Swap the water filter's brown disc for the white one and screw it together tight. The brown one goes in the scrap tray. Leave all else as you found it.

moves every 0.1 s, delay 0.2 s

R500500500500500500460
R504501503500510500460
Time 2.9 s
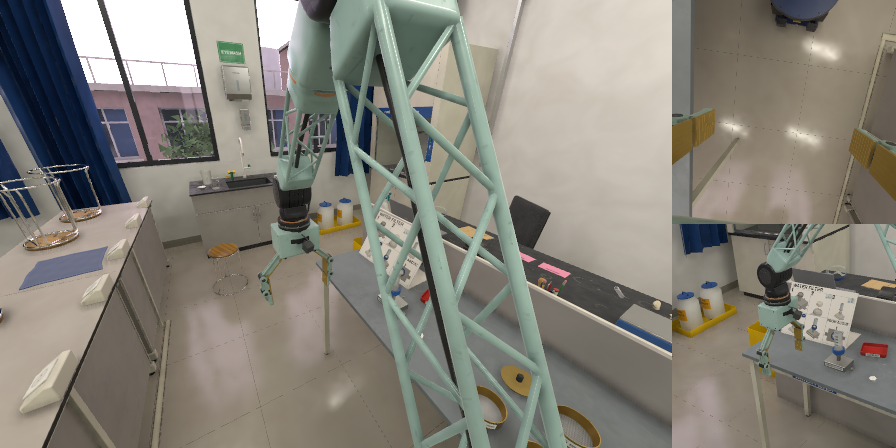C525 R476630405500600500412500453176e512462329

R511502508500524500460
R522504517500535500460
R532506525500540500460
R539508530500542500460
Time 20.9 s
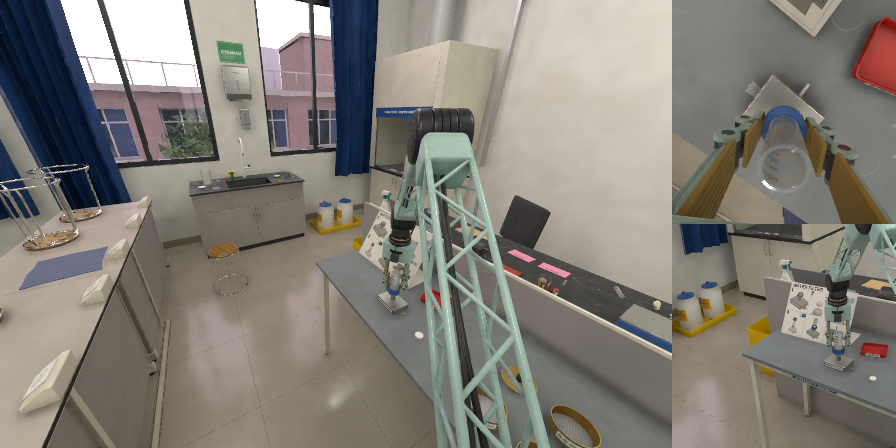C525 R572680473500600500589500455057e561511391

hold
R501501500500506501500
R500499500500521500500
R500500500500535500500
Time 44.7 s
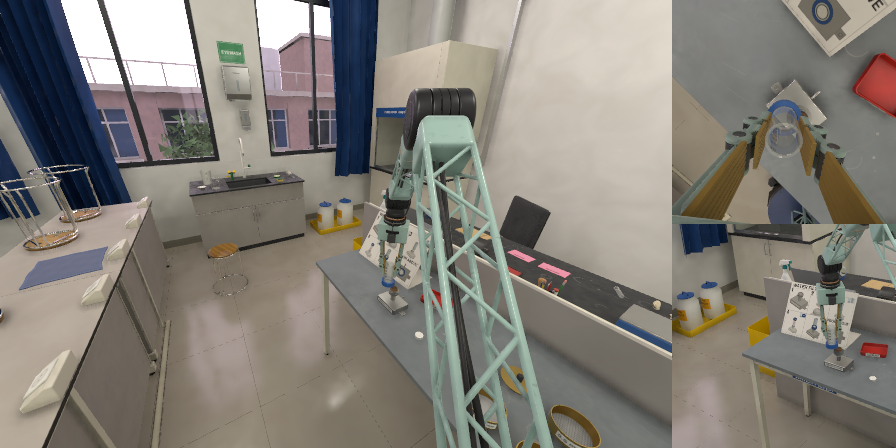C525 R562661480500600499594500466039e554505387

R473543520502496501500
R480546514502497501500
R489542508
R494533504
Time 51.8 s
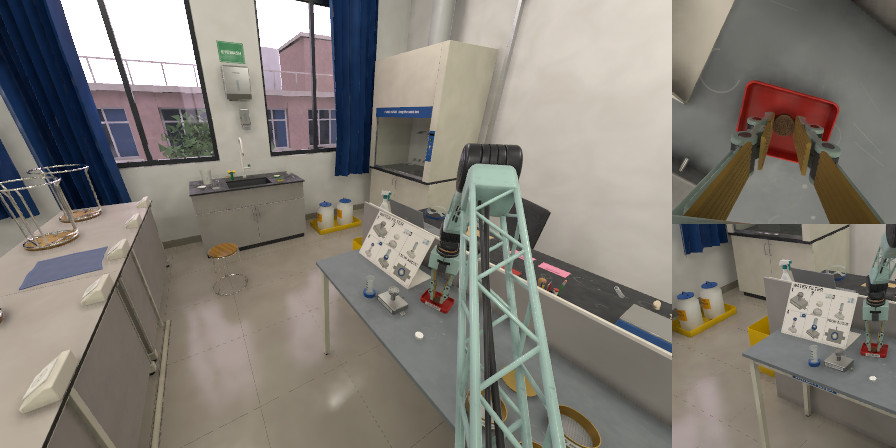C525 R626696475500600500581500441030e595530395

hold
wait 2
R499493499
R498485496
R491478487500499500500
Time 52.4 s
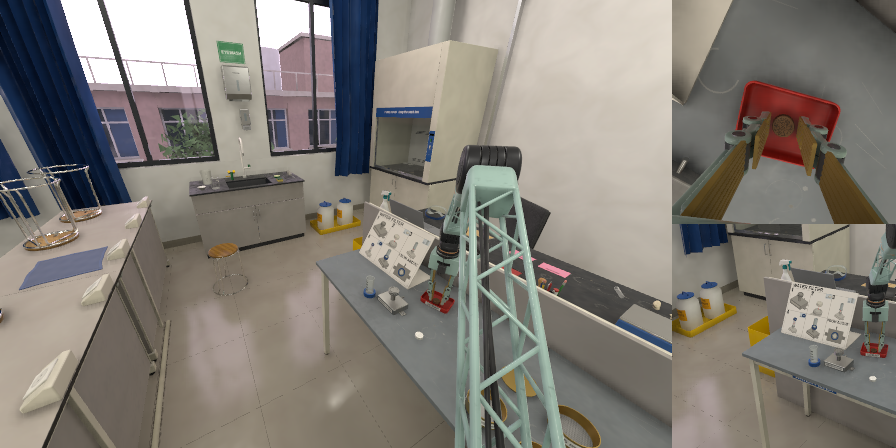C525 R626697475500600500581500441040e595530395

R483478477500499500507
R475486467500498500500
R471495461
R469501459499498501500
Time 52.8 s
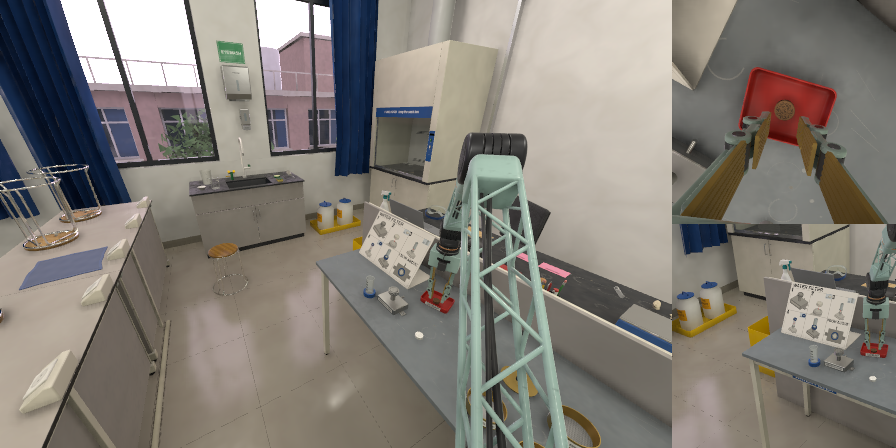C525 R621688468500600501581500442040e591518389

R469501458498498501500
R470502458498498501500
R469504459498497501500
R470504459498497501500
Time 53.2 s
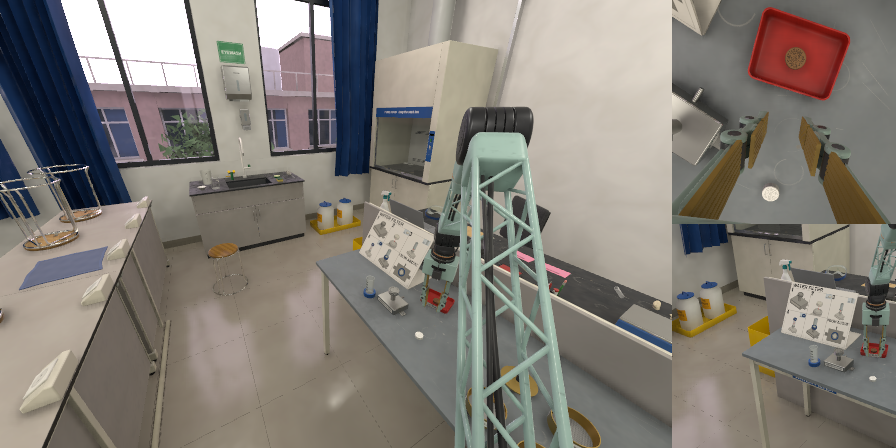C525 R608688451501600502583500444047e585507383

R471505460498498501500
R475505466498498501500
R479505472498498501500
R485504480498498501500
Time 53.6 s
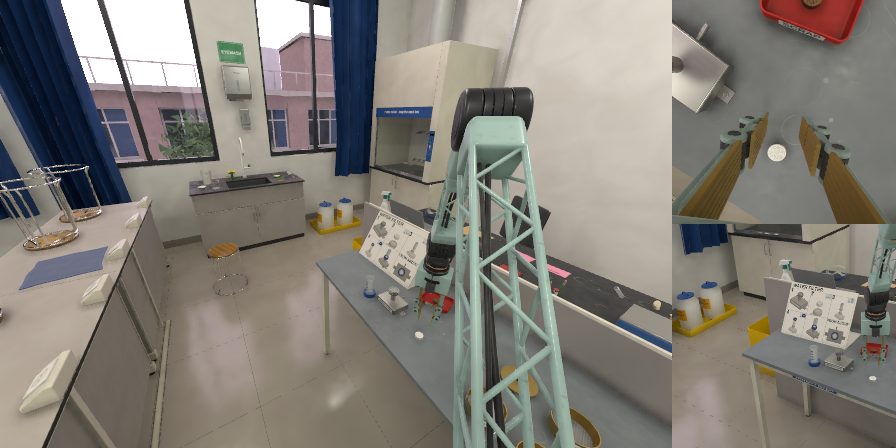C525 R595690434501600502585500447047e579501379

R491502487
R496501494
hold
hold
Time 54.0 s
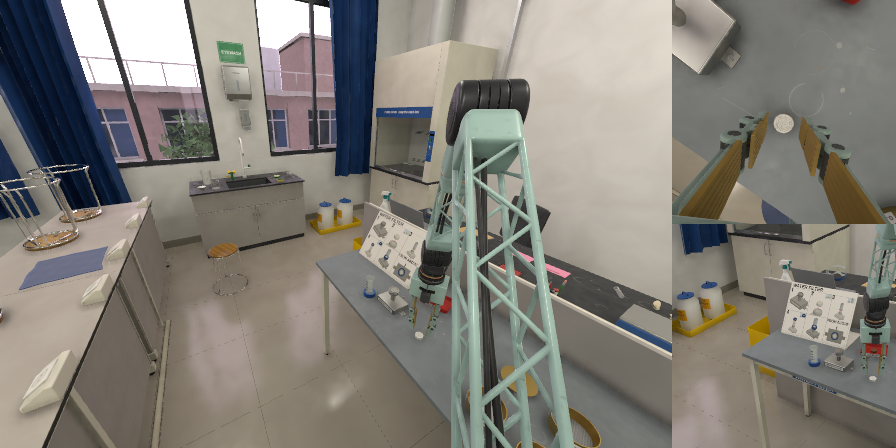C525 R590691427501600501586500449047e577499378

hold
R500507500
R500514500
R500517500
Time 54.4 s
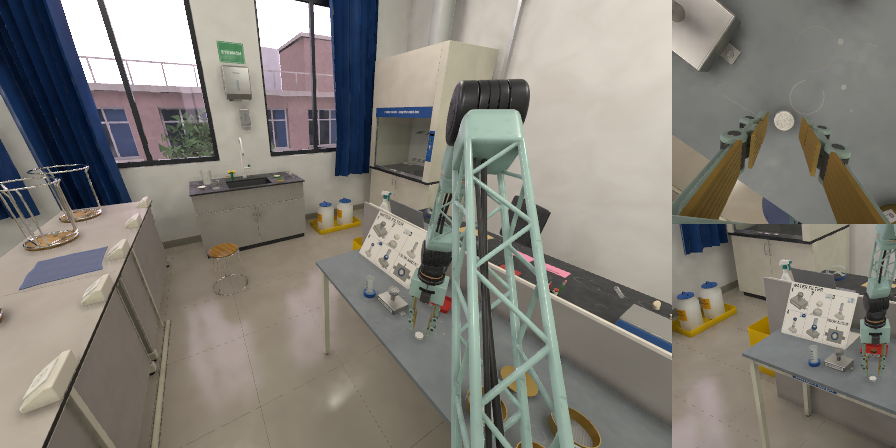C525 R590691426500600500586500449047e577500379

R500513500
R500507500
hold
hold
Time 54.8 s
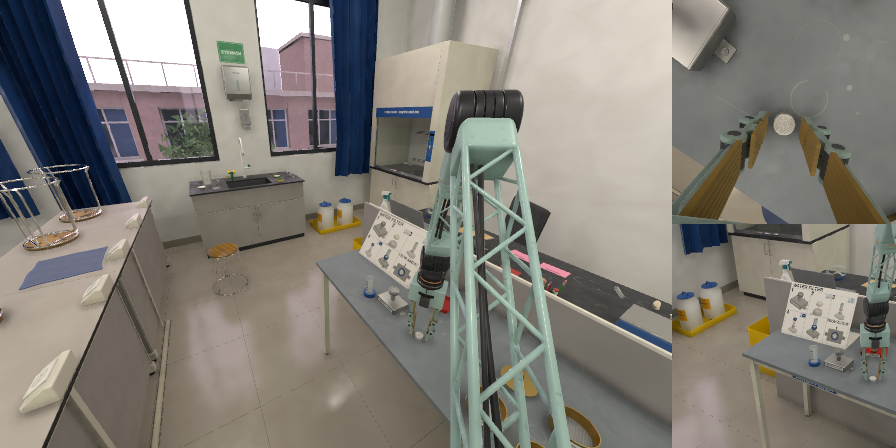C525 R590698426500600500586500449047e578504383

R500500500500500500470
hold
hold
hold
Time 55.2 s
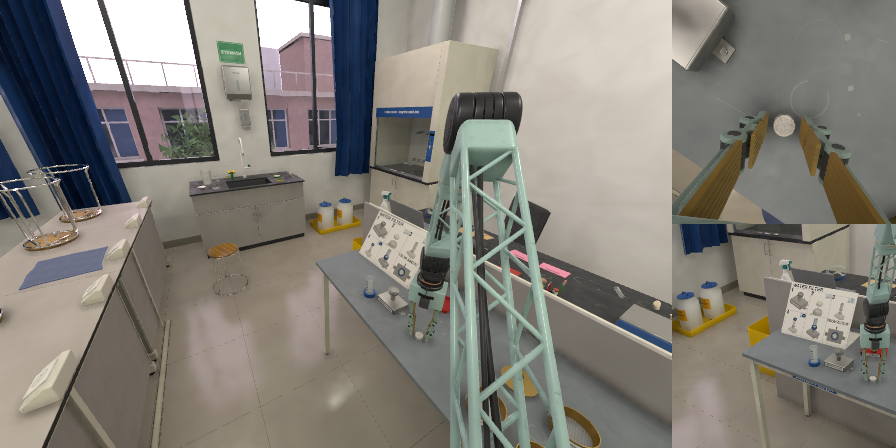C525 R590698426500600500586500449047e578504383

hold
hold
R500495500
R500487500
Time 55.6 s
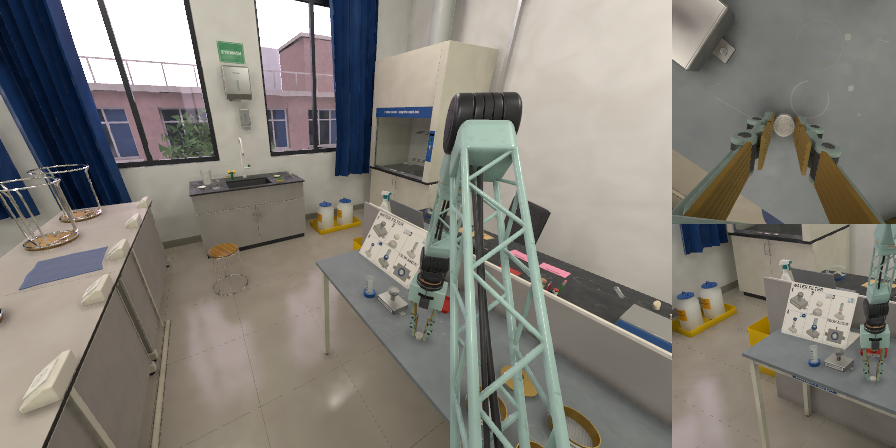C525 R590698426500600500586500449030e578504383

R500482500
R500483499
R500489500
R500494500
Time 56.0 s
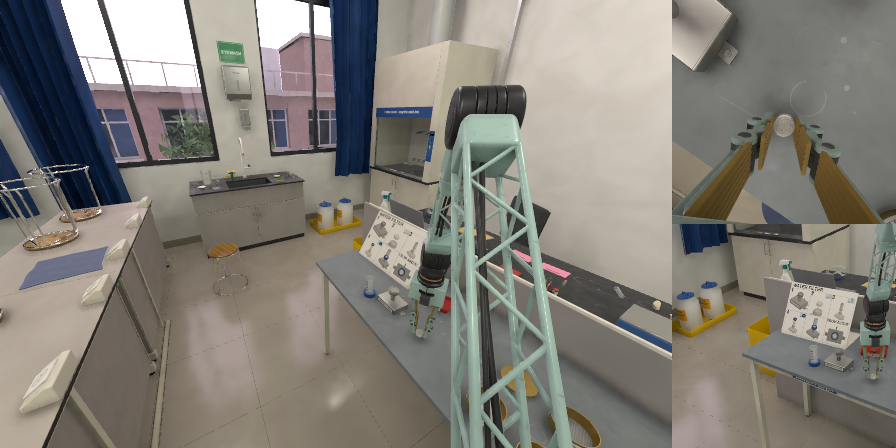C525 R590692426500600500586500449030e577500379

hold
hold
R498496506
R495492514500499500500
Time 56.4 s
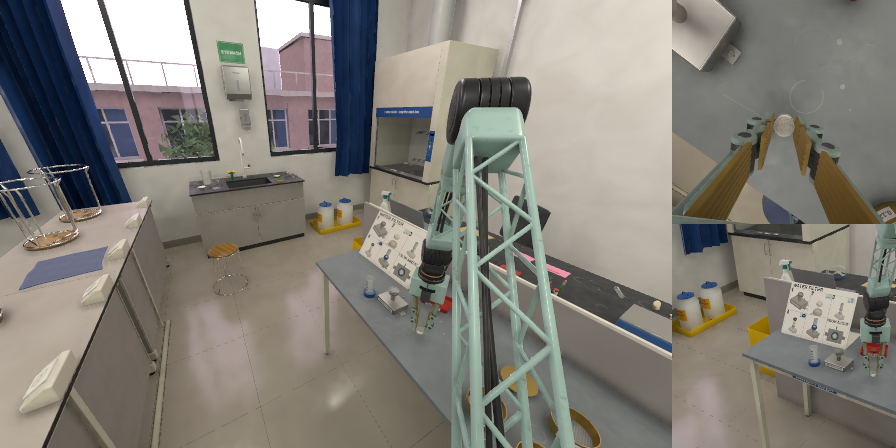C525 R590690426500600500586500449030e577499378

R490485525500497500500
R487480534500496500500
R485476540500496500500
R484476542500497500500
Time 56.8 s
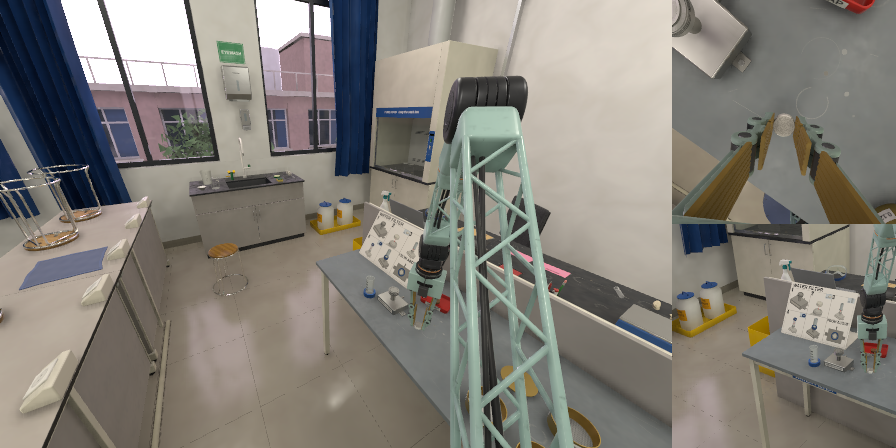C525 R587687431500600500587500451030e574498378

R484476541501497500500
R485478540502497500500
R485485540502496501500
R485493540501497501500
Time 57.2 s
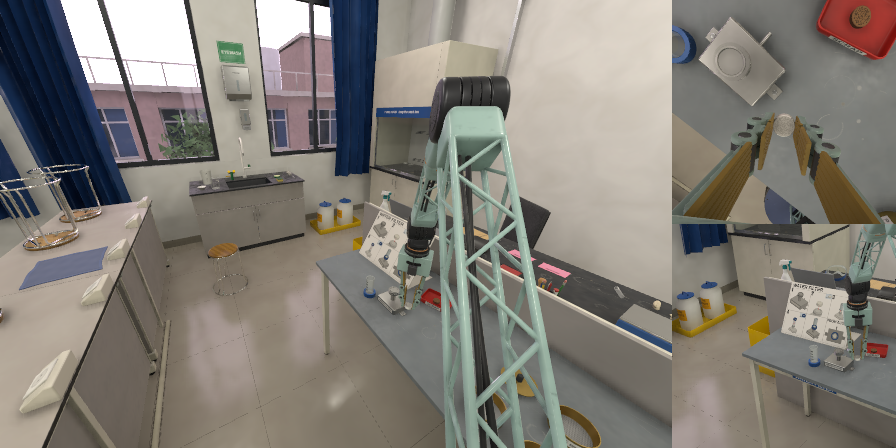C525 R580675451500600499590499456030e566498380

R486498538501497500500
R488500533
R492501523502498500500
R494501515
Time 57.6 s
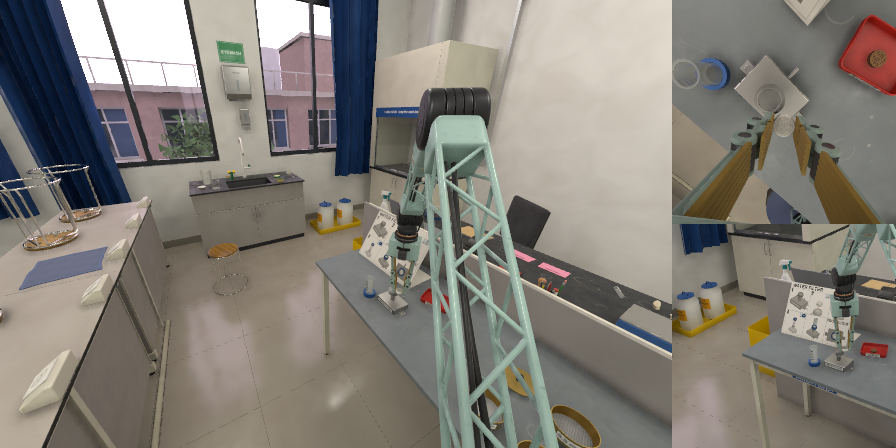C525 R575672465500600498592499460030e563503385

R497500507
hold
hold
hold
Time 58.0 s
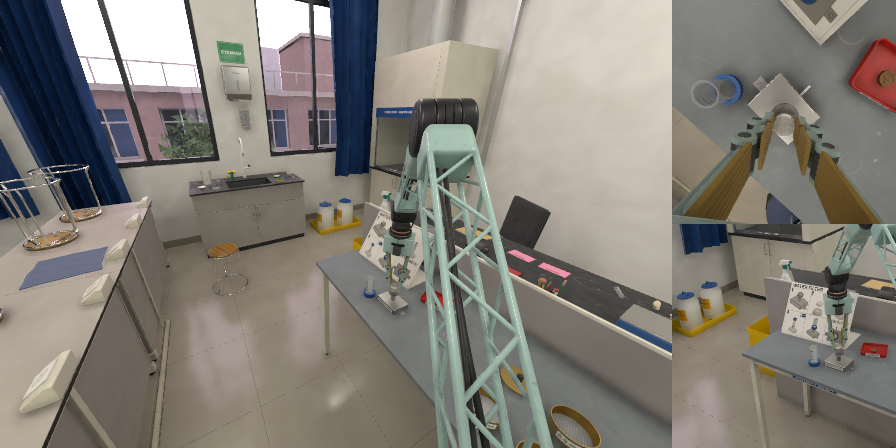C525 R572672473501600500592499461030e561506388

R501505500
R501510500
R500512500
R500508500500500500517
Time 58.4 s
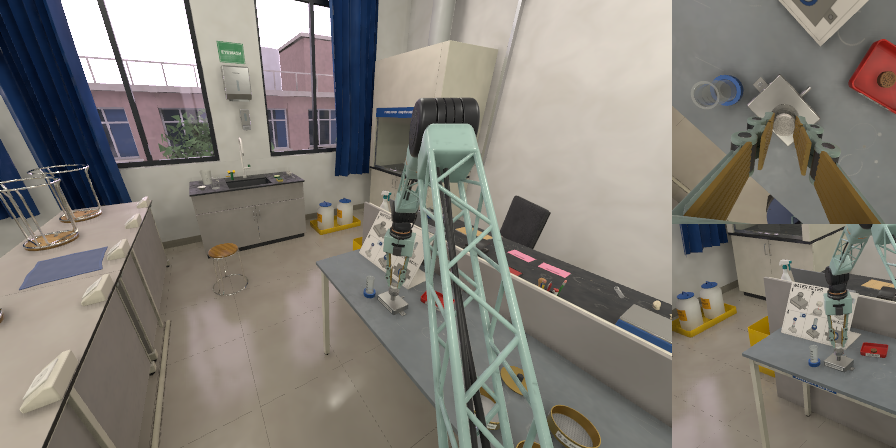C525 R573673473500600500592500461030e561507389

R500504501
hold
R500500500
hold
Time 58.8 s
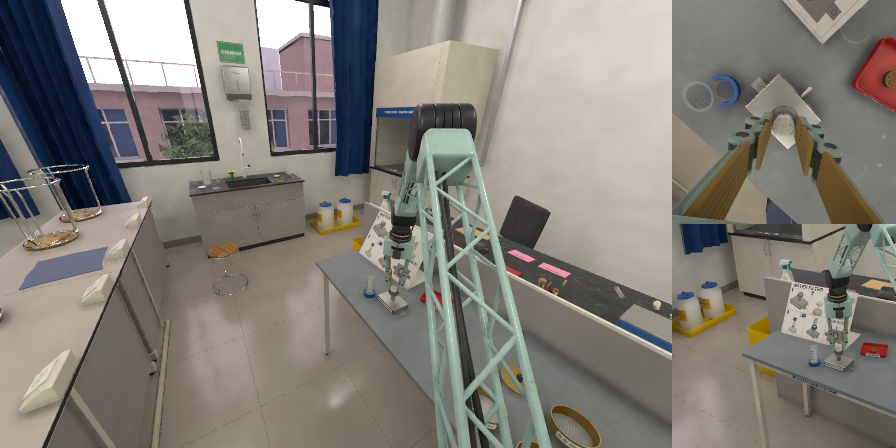C525 R573676473500600500592500461040e561509390

hold
hold
R499492500
R496485502
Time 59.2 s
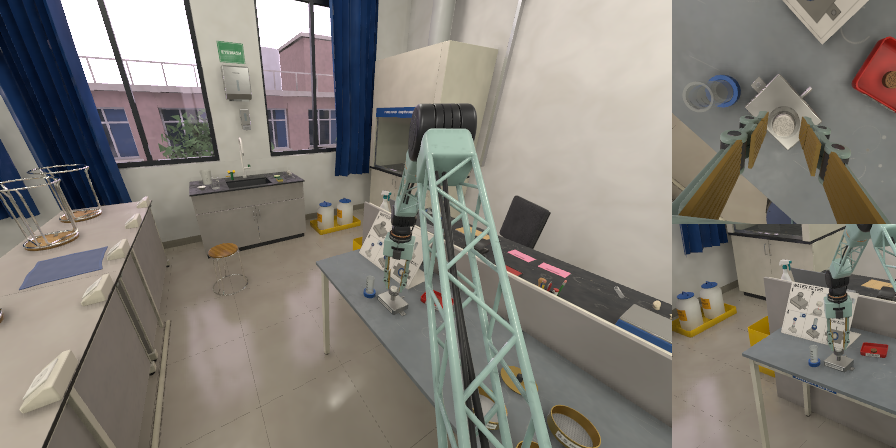C525 R573676473500600500592500461047e561509390

R486483509500498500500
R474489518500496500519
R464495525500495500500
R459498528500495500500
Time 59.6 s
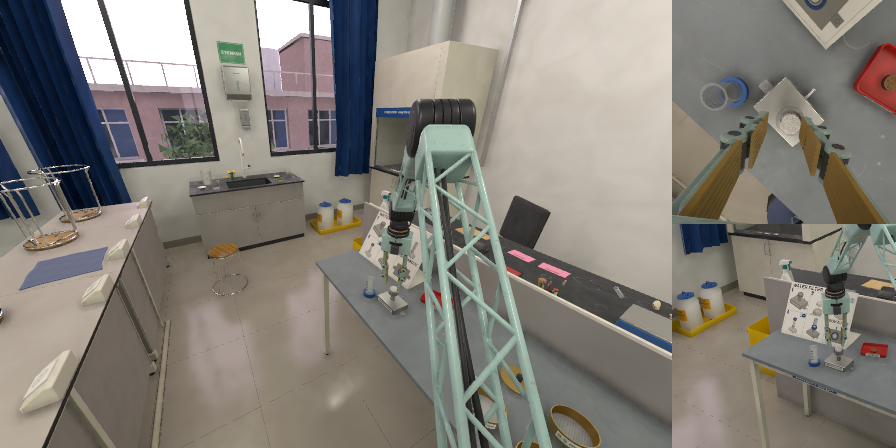C525 R569671475500600500593500463047e560507388

R462500526500495500500
R468502522501495500500
R477501516501497501500
R485500510501498501500
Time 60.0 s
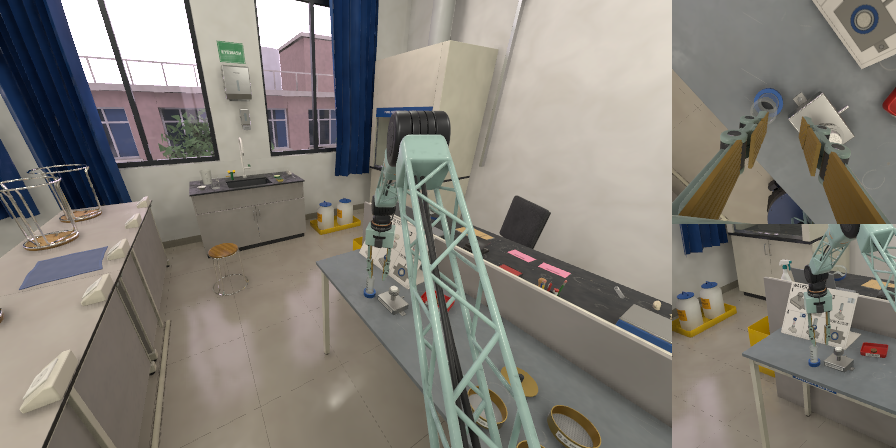C525 R553670486501600499595499470047e550512393

R494501504
R498500501
hold
hold
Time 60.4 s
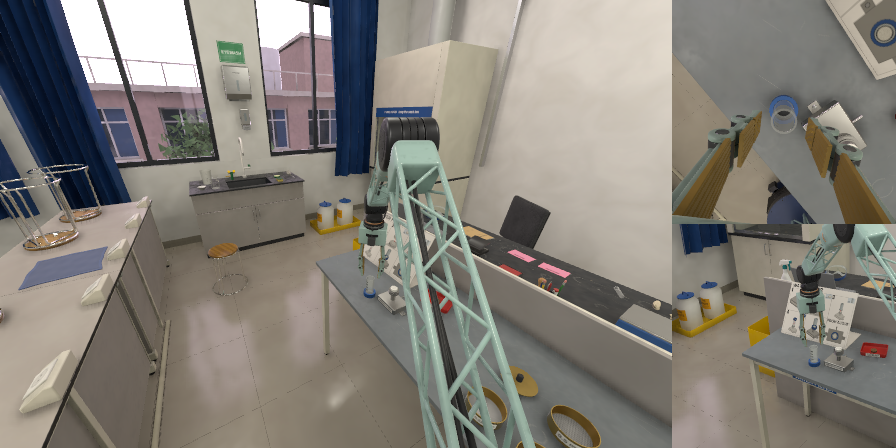C525 R547670490501600499596499473066e546515395

hold
hold
R500510500
R500522500
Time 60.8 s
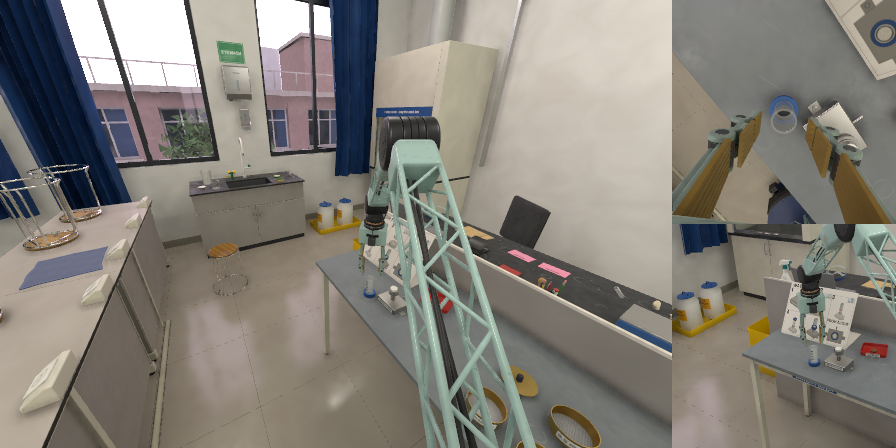C525 R548670490500600500596500473066e546515395

R500535501
R500539500
R500533500
R500522500
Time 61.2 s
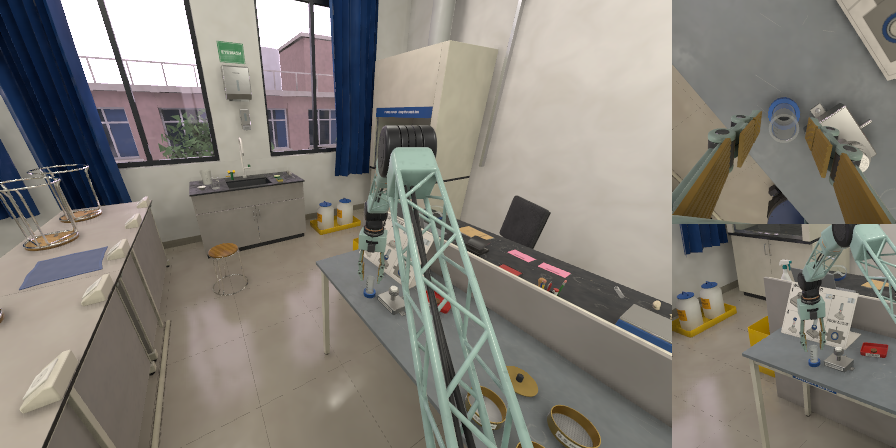C525 R548680490500600499596500473066e546520398

R500509500
hold
hold
R500499499500500500460
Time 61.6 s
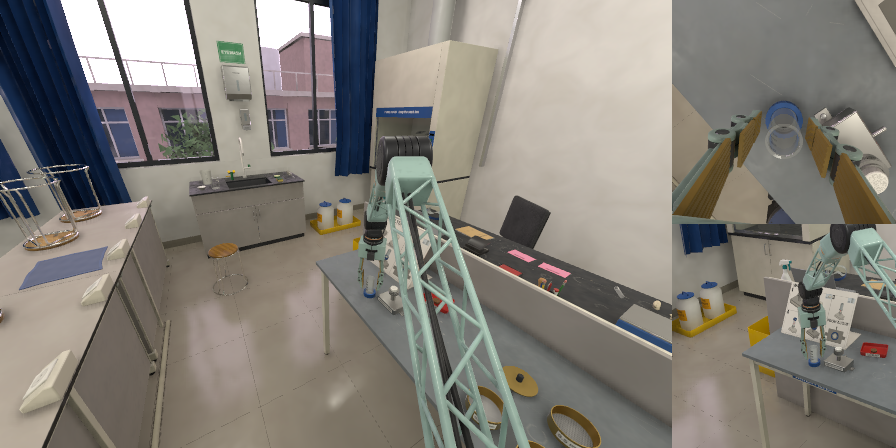C525 R548689490500600500596500473066e546526402

R500500499500500500460
R500500500500500500460
R500500500500500500466
hold
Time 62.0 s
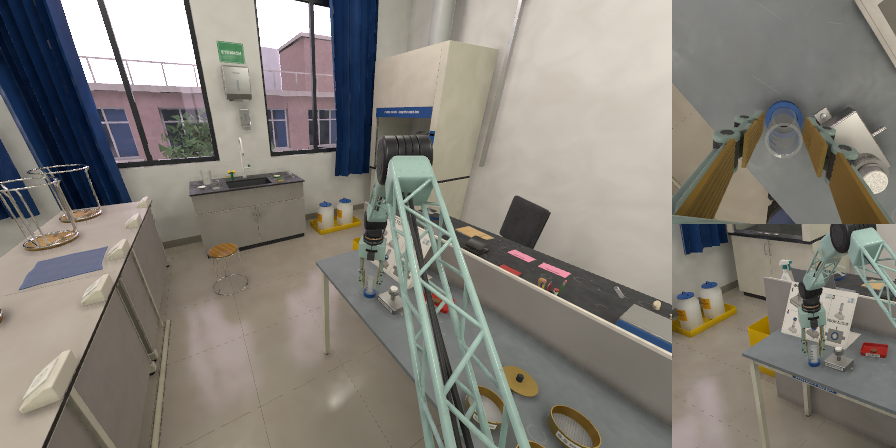C525 R548689490500600500596500473045e546525402

hold
R500499500
R500492500
R500484500
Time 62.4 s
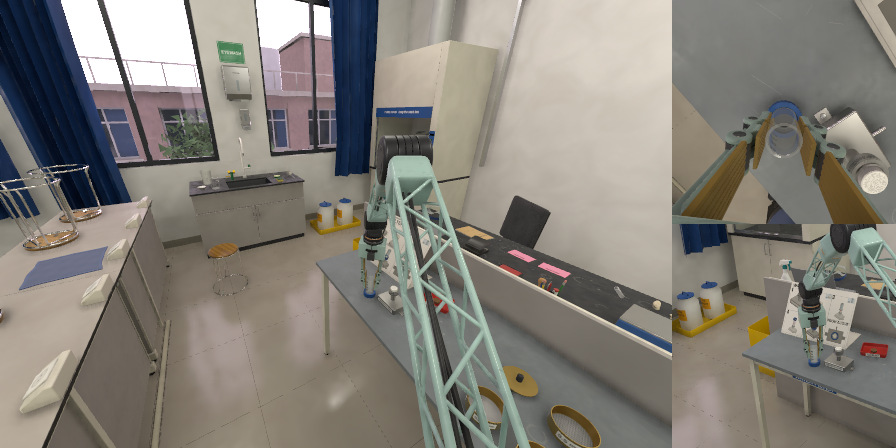C525 R548688490500600500596500473039e546525402

R500481500
R500484500
R500492500
hold
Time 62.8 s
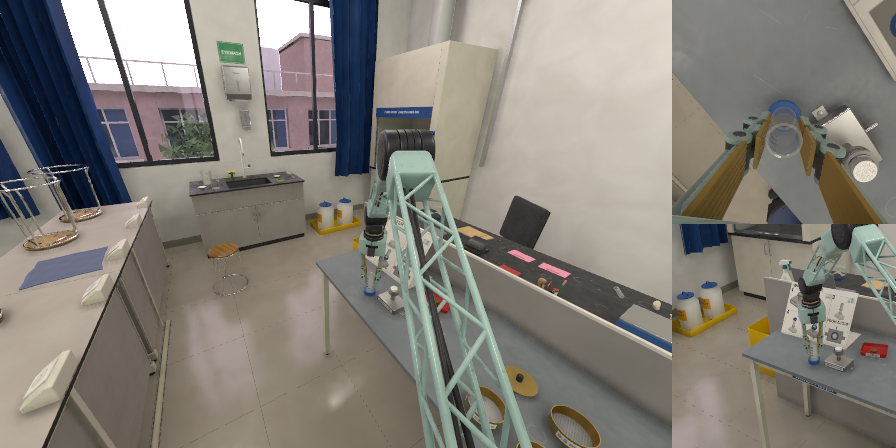C525 R548682490500600500596500473039e546522400

hold
hold
hold
R502490499
R505479497500501500500
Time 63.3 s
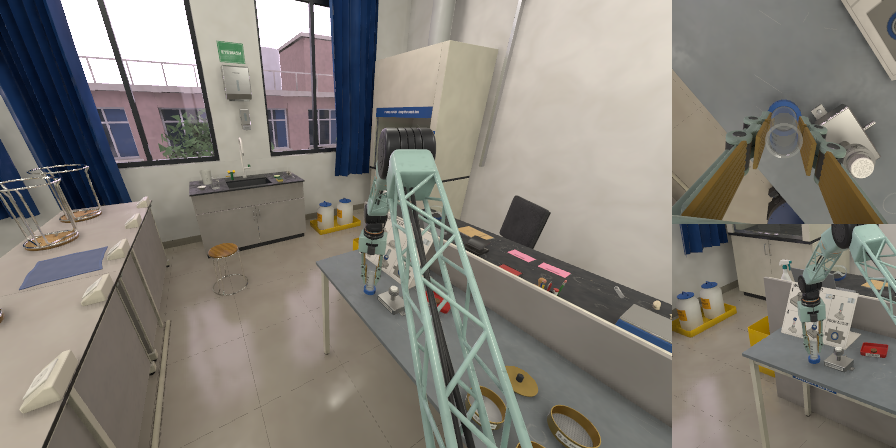C525 R548681490500600500596500473039e546521399

R513465491500502500500
R522460485500503500500
R531460478499504501500
R537467475499505501500
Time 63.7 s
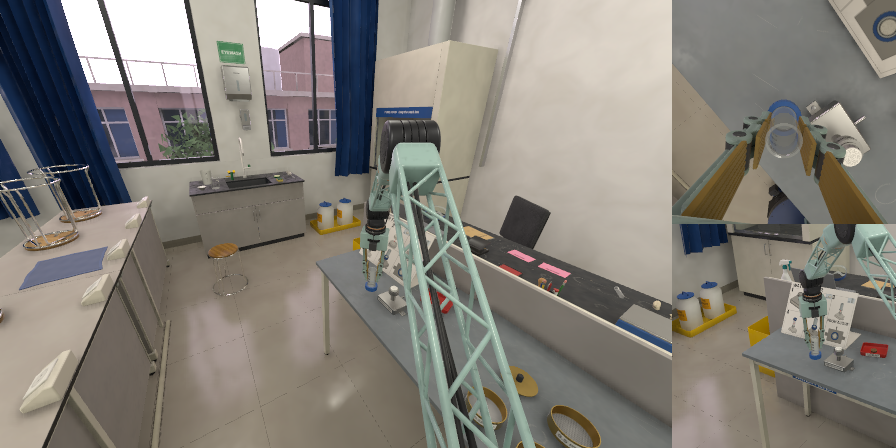C525 R550673488500600500596500471039e548515395

R538480474498505500500
R536489476498505499500
R527497482498504499500
R517500488
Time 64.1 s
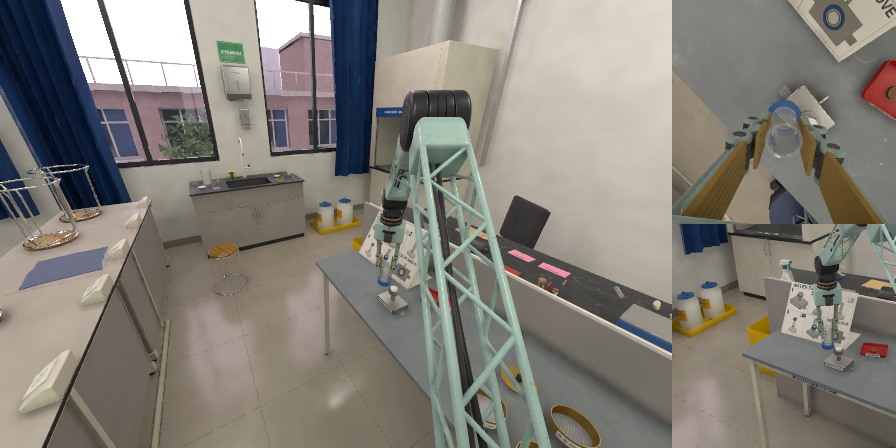C525 R566659477499600501593501464039e558500383

R508500495499501499500
hold
R500500500
hold
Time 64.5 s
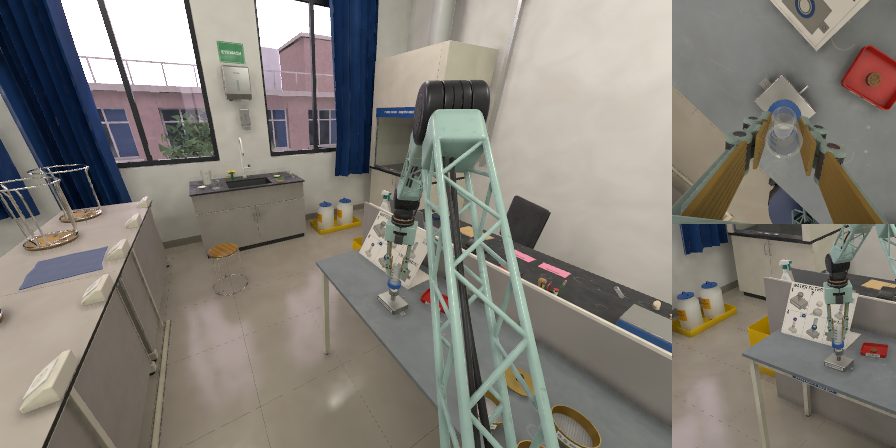C525 R572659473499600500592501461039e561499382

hold
R500506500
R500513500
R500516500
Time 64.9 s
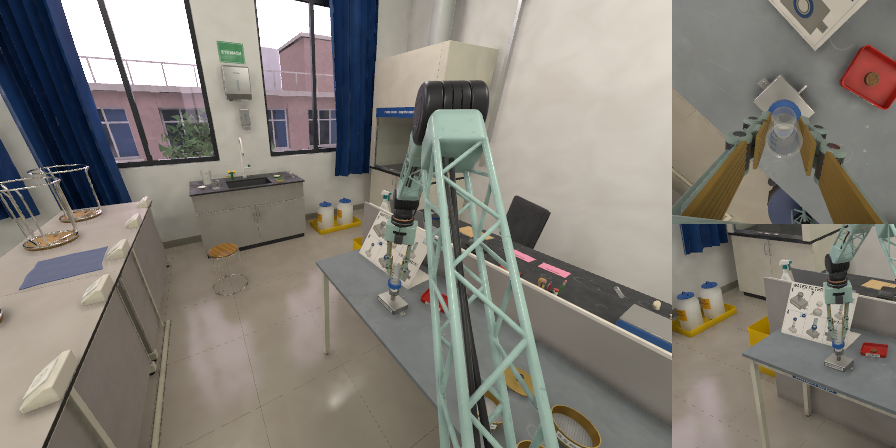C525 R572659473500600500592500461039e560499382

R500514500
R500512500
R500512500500500500533
R500507500
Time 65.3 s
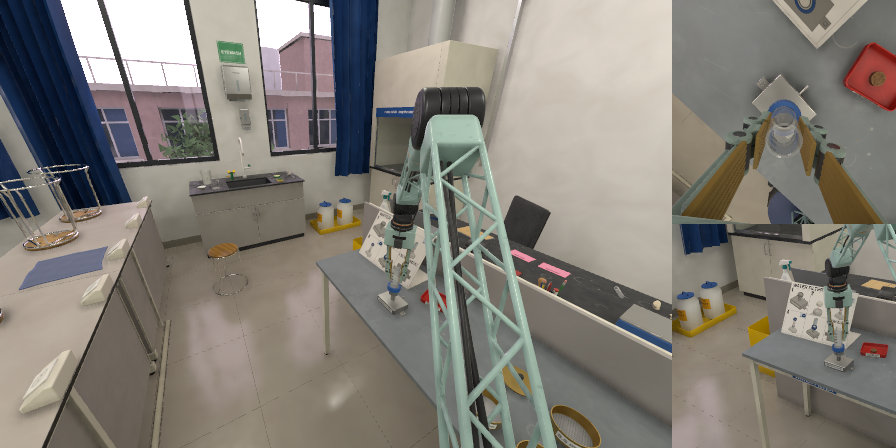C525 R572665473500600500592500461039e561503385

R500502500
hold
hold
hold
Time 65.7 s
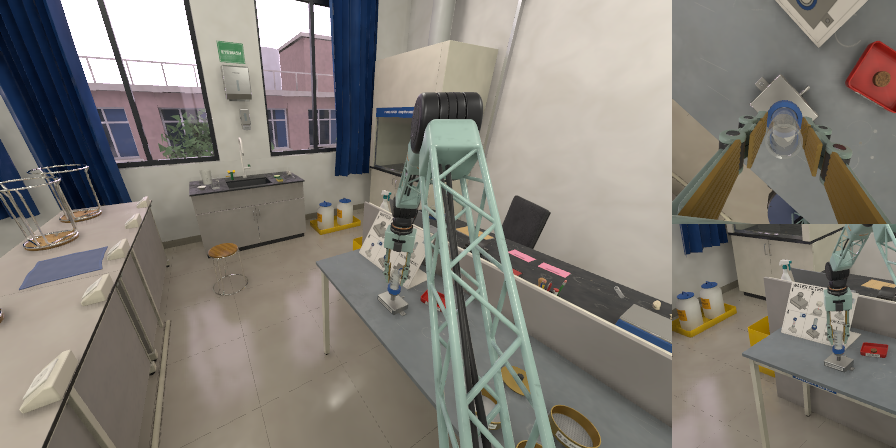C525 R572668473500600500592500461056e561504386

hold
hold
R500507500500499500500
R500514500500498500500
R500523500500498500500
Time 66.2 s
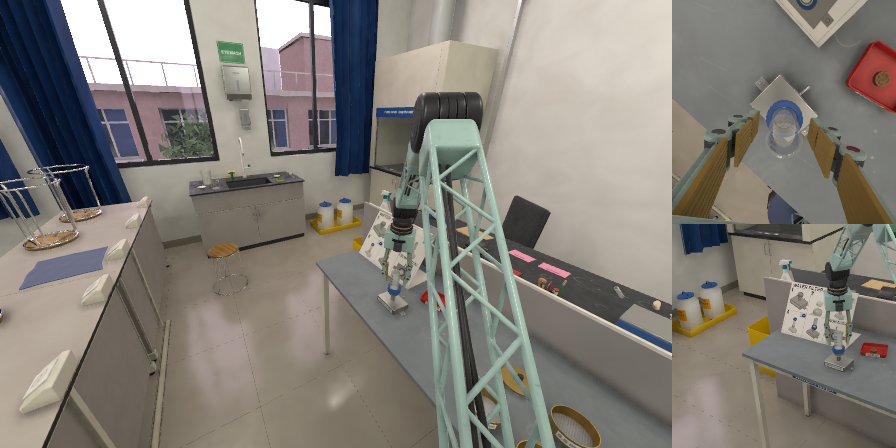C525 R572668473500600500592500462072e561504386

R500526500500498500500
R500523500500497500500
R500514500
R500505500501499500500
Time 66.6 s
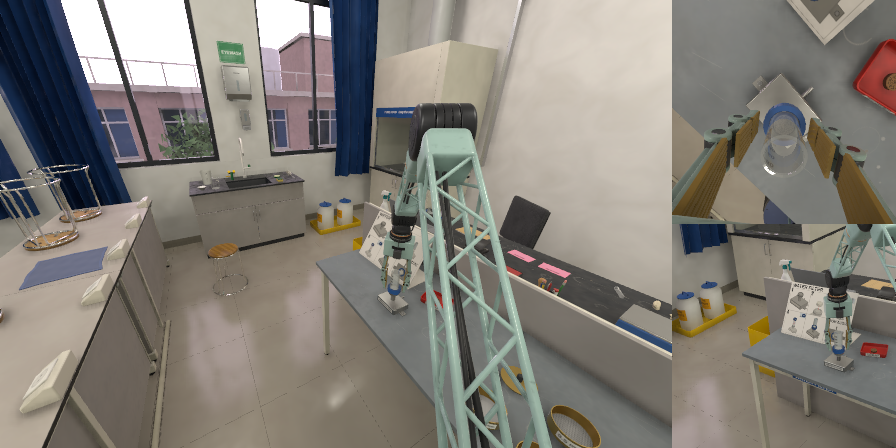C525 R572677472500600499593500464072e561509389

R500502500
hold
R500500500500500500470
hold
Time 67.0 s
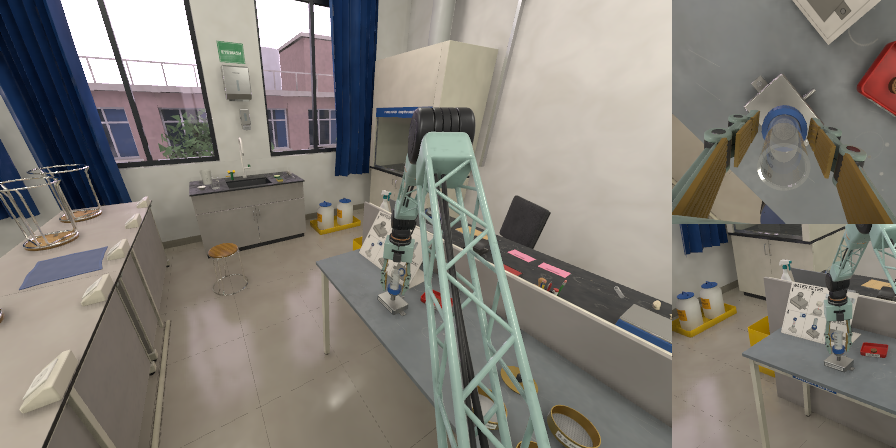C525 R572680473500600500594500466072e562511391

hold
hold
hold
hold
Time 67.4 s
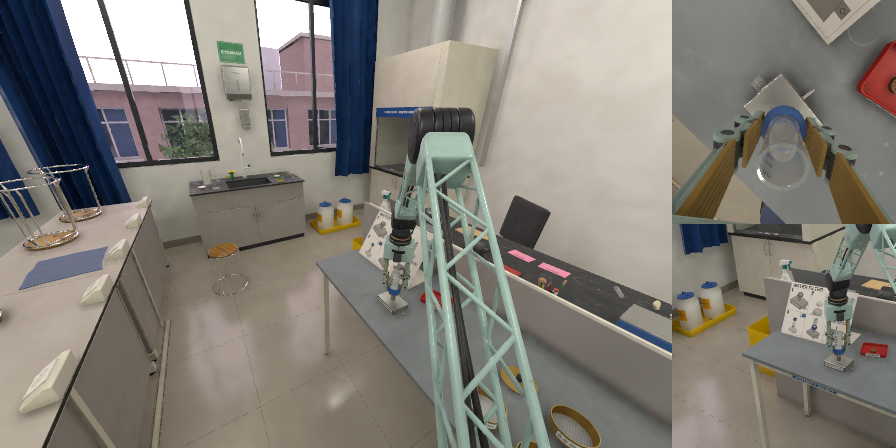C525 R572680473500600500594500466058e562511391

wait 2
R500500500500517500500
R499500500500534500500
R499500500500541500500
R499500500500542500500
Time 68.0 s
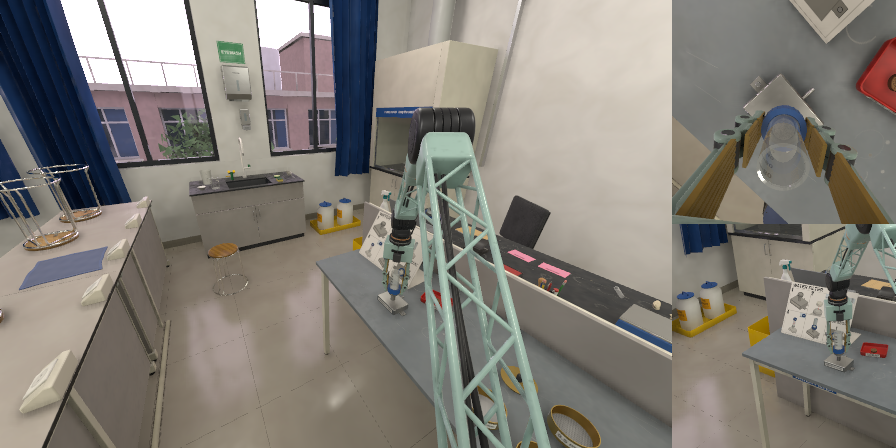C525 R573680473500600500591500458057e562511391

R500500500500542500500
R499500500500542500500
R499500500500542500500
R499500500500542500500
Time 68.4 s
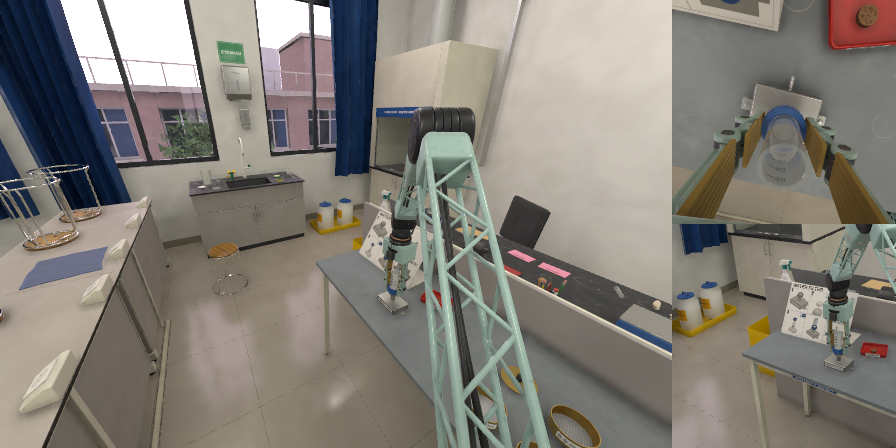C525 R573680472500600500549500413057e562511391

R499500500500541500500
R499500500500541500500
R499500500500542500500
R499500500500542500500
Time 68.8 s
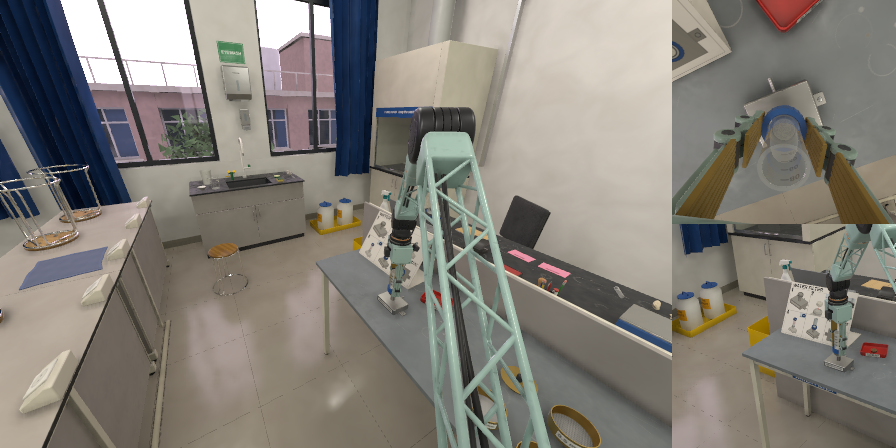C525 R573680472500600500490500401057e562511391

R499500500500542500500
R499500500500542500500
R499500500500542500500
R499500500500542500500
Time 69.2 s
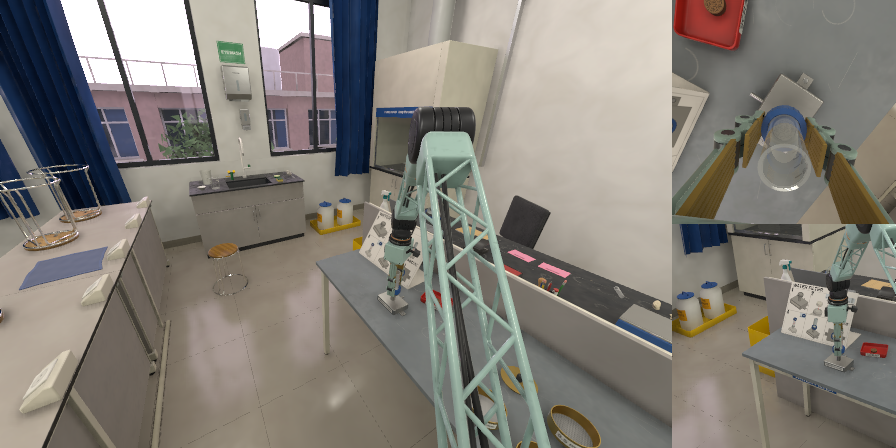C525 R573680472500600500428500431057e562510391

R499500500500541500500
R499500500500541500500
R499500500500542500500
R499500500500542500500
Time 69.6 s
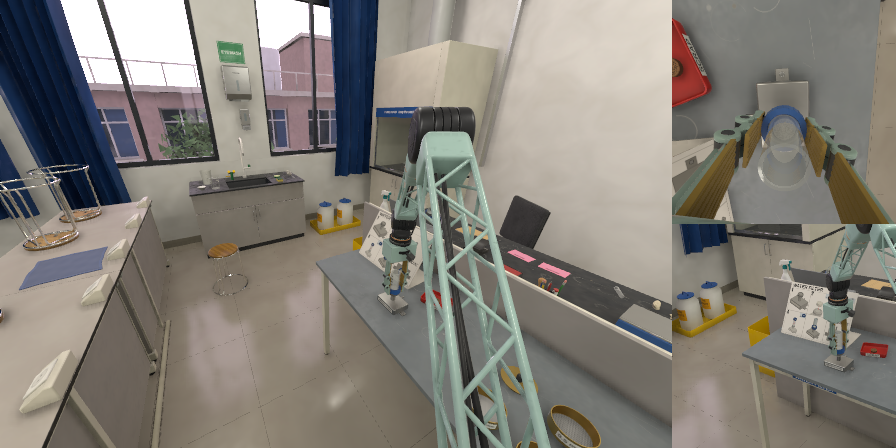C525 R572680472500600500403500477057e562510391

R499500500500542500500
R499500500500542500500
R500500500500542500500
R500500500500541500500
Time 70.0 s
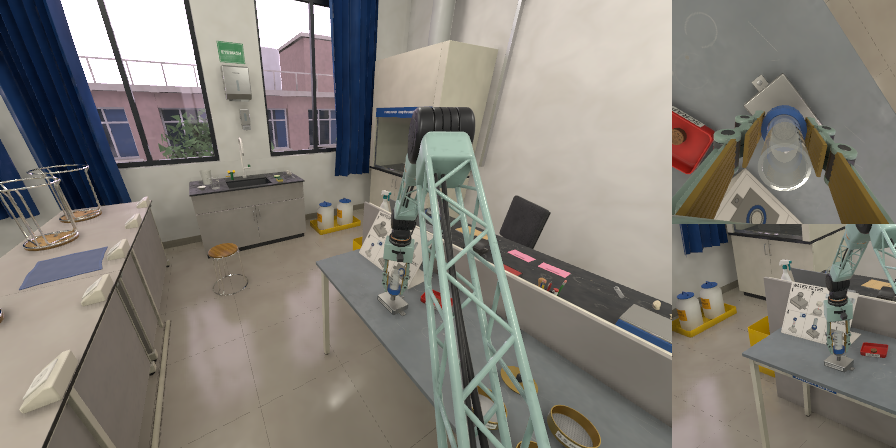C525 R572680472500600500411500545057e561510391

R499500500500542500500
R499500500500542500500
R499500500500542500500
R500500500500541500500
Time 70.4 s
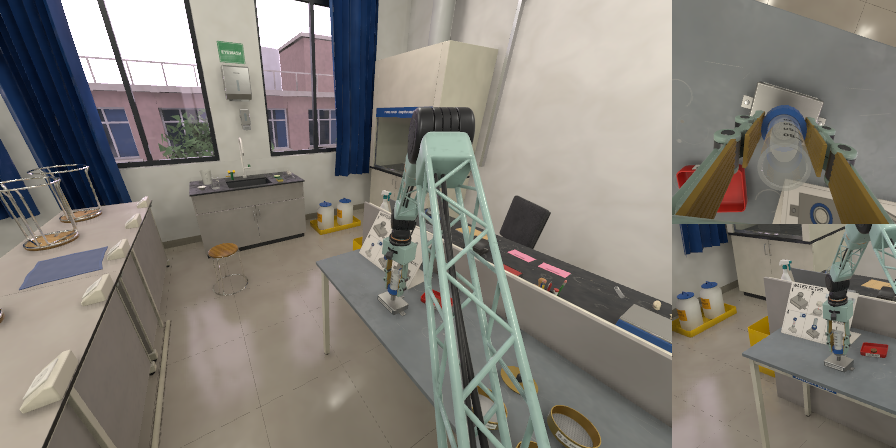C525 R572680472500600500454500589057e561511391

R500500500500542501500
R500500500500542501500
R499500500500541500500
R499500500500542500500
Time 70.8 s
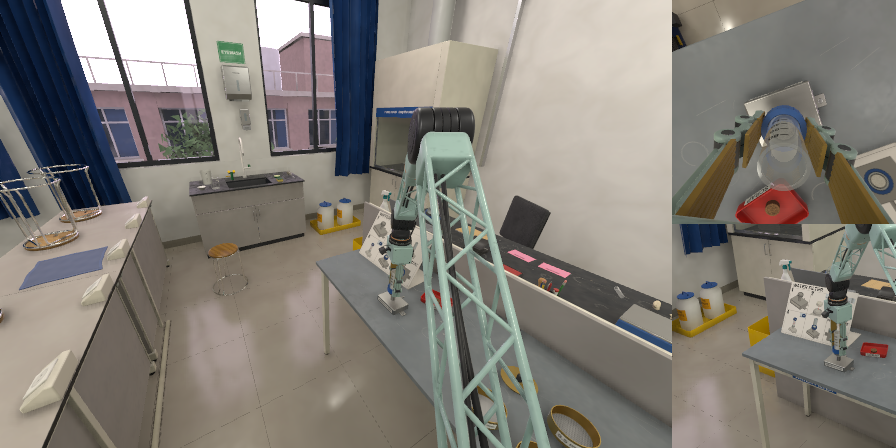C525 R573680472500600500506500600057e562511391

R499500500500542500500
R500500500500542500500
R500500500500541500500
R500500500500542500500
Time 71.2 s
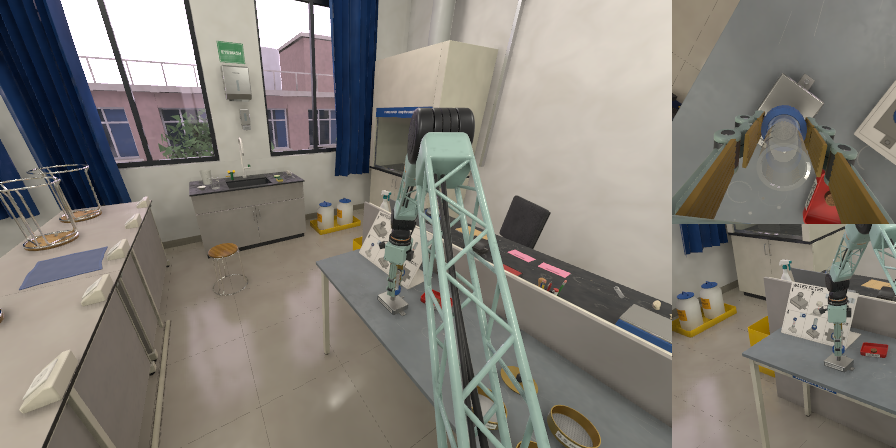C525 R572680472500600500563500577057e561511391

R499500500500542500500
R499500500500537500513
R499500500500521500500
hold
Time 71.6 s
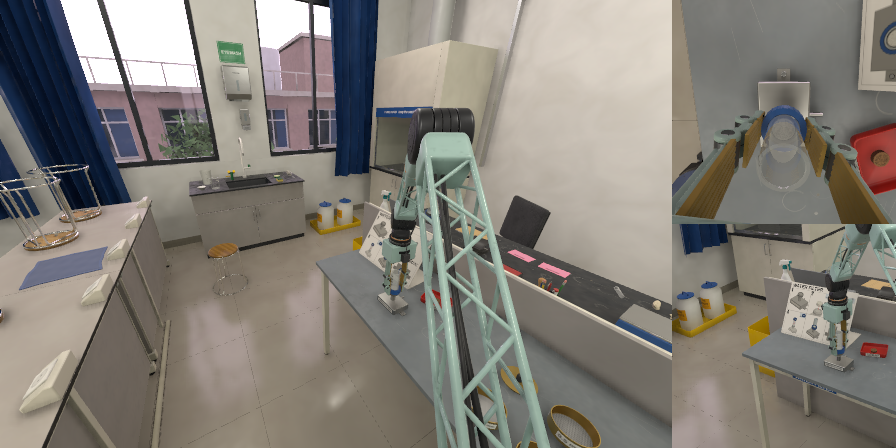C525 R572680472500600500596500527057e562511391

hold
R501500500500494500500
R501500500500479500500
R500500500500465500500
